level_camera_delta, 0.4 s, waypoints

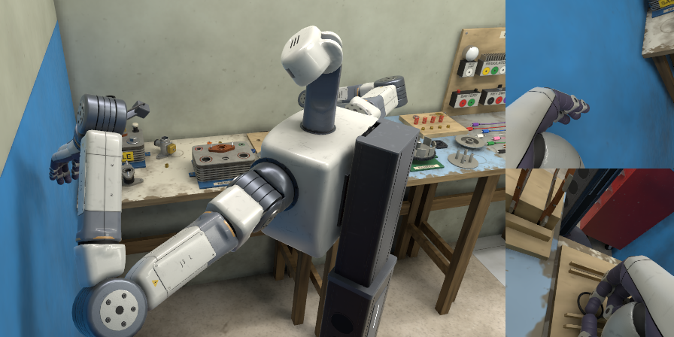R 241 867 1504, 0 100 0, -9 0 -100, 0, tips 18 38 105, 19 51 107, 7 44 67, -9 41 60, -21 41 54. L -321 540 806, 0 100 0, 79 0 -61, 96, tips 15 12 123, 21 -106 124, 4 -106 125, -13 -107 122, -28 -104 102. Base. Camera 879, 2 52 86, 100 -3 0

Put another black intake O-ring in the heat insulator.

R500480500t500502500i500498499m500500501r499500501l500500501 L500500500 B500500500
